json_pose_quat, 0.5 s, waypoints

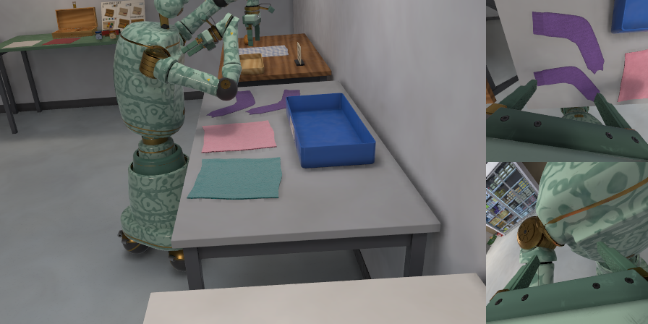R 234 -148 1106, -88 -12 -46, 4 95 -32, 110. L 511 70 1092, 0 0 -100, -25 -97 0, 110. Base. Camera 548 -2094 1510, -5 90 -43, 100 3 -7
{"right": {"position": [0.234, -0.148, 1.106], "rotation": [0.504, -0.098, -0.848, 0.128], "gripper": 0.110}, "left": {"position": [0.511, 0.070, 1.092], "rotation": [0.000, 0.992, -0.127, -0.001], "gripper": 0.110}, "base": [0.000, 0.000, 0.000]}

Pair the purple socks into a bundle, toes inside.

{"right": {"position": [0.312, -0.128, 1.014], "rotation": [0.244, -0.491, -0.836, -0.010]}, "left": {"position": [0.511, 0.071, 1.092]}}
